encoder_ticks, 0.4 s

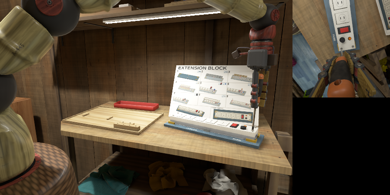R joints 30 44 12 51 0 72 66, 708 -384 959, 1 -1 -100, 99 -10 1, 27. Torso joints 140. Base. Camera -48 -530 1130, 74 64 -21, 65 -76 -2
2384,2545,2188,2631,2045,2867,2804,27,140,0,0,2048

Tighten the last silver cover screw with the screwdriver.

2381,2541,2191,2636,2043,2866,3417,0,140,0,0,2048
